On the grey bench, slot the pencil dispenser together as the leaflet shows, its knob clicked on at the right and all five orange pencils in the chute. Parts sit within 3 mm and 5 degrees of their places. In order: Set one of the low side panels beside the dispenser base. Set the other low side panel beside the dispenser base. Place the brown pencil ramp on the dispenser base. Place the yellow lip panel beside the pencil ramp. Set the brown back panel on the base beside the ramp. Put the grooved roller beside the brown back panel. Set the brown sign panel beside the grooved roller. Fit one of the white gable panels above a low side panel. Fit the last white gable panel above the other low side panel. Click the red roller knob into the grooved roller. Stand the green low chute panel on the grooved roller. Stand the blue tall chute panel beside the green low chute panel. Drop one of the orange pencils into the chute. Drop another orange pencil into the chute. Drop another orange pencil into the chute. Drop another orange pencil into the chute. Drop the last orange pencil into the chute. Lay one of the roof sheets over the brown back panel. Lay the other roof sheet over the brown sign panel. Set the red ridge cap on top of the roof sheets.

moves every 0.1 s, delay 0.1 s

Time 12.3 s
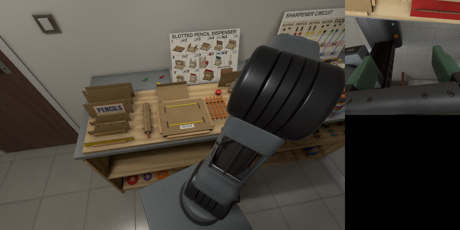C553 R574613354501600500591499541094e531537288 E476553

hold
R500497500
R500490500e500491500
R500482500e500482500
R500477500e500478500
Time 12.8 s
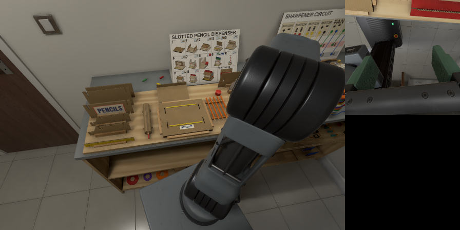C553 R574612354501600500591499541094e530538287 E476553

R500476500e499479499
R500478500e500480500
R500482500e500480501
R500489500e501483502
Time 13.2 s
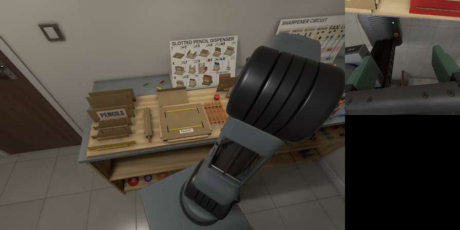C553 R574611354501600500591499541094e530538287 E476553

hold
hold
hold
hold
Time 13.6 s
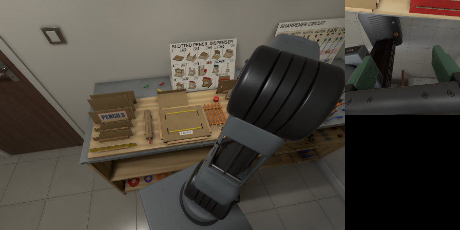C553 R574613354501600500591499541094e531537288 E476553

hold
B496500496
B484500486
B470501474
B464501468
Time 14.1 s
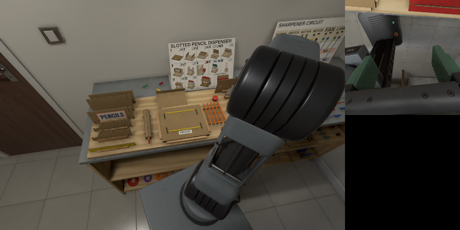C553 R574613354501600500591499541094e531537286 E476553

B468501472
B482500485
B494500489
B500500479
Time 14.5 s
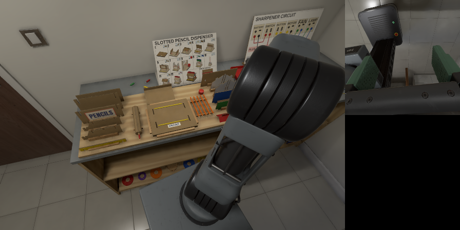C552 R574612355501600500591499541094e530537288 E476553

B501500460
R502500499 B500500450
R501500500 B500500454
B500500469
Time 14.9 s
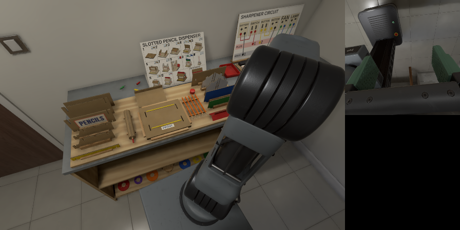C553 R574613354501600500591499541094e531537288 E476553

B502500488
R499500500 B513500500
B528500503
B538500501
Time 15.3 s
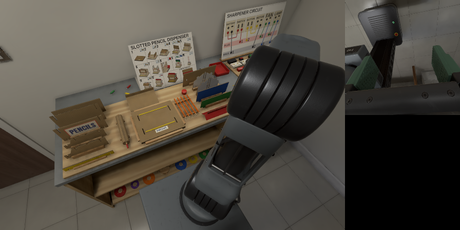C552 R574612355500600501591499541094e530537289 E476553

B539500500
B529500500
R501499498 B514500500
hold
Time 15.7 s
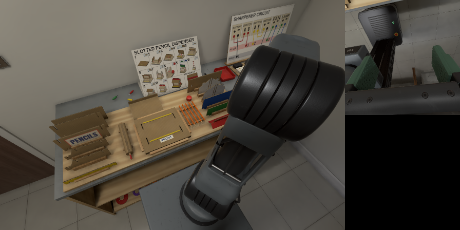C553 R574613354501600500591499541094e531537287 E476553

hold
hold
hold
E508501
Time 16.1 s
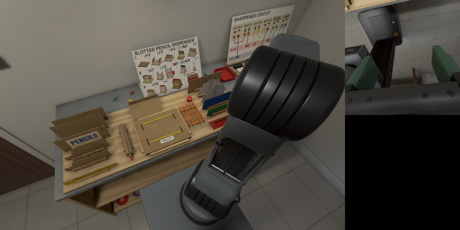C553 R574613354501600500591499541094e531537287 E476553

E529504
E553508
E564509
E551507
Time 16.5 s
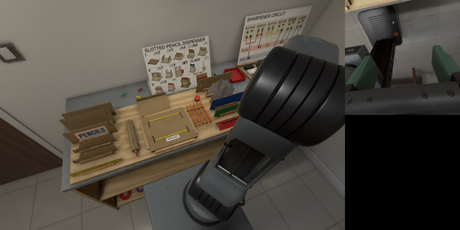C553 R586612347501600500595499532094e536537284 E482554

hold
hold
hold
hold
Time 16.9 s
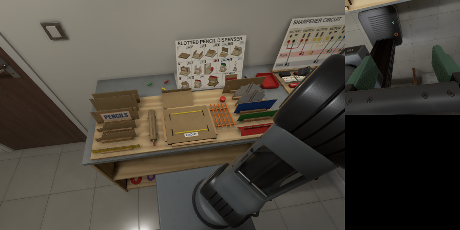C555 R604612330501600500599499515094e544536277 E492555

hold
hold
R493502500500502500460
R484504501500504500460
R470507502500507500460
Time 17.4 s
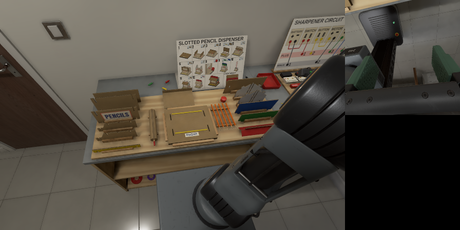C555 R602613330501600500599499513094e544536277 E492555

R458511503500511500460
R450513504500513500460
R445514504500514500460
R442515504500515501460
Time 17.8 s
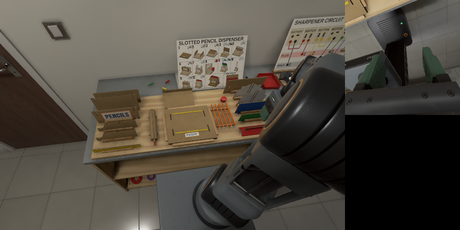C555 R584618331501600500600499496060e537535271 E492555

R443515504500514501465
R442516504500514501500
R443515504500515501500
R443515504500515501500
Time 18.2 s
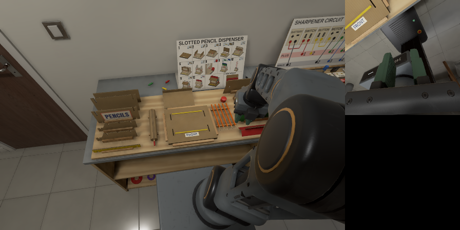C555 R559625333501600500597499475024e533535264 E492555

R442516504500515501500
R442516504501515501500
R442516504501515501500
R443515504500514501500
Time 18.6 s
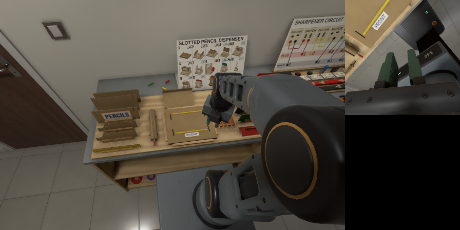C555 R534632334501600501589499454021e535535263 E492555

R443515504500514501500
R442516504500515501500
R442516504500515501500
R442516505500514501500
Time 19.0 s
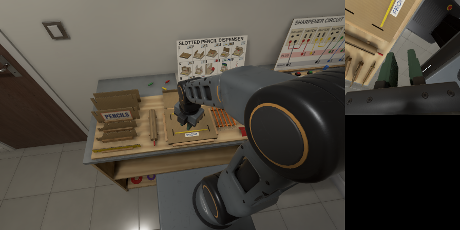C555 R509638335501600500576499435021e533535273 E492555

R442516505500514501500
R442516504500515501500
R443516504500515501500
R443516505501515501500
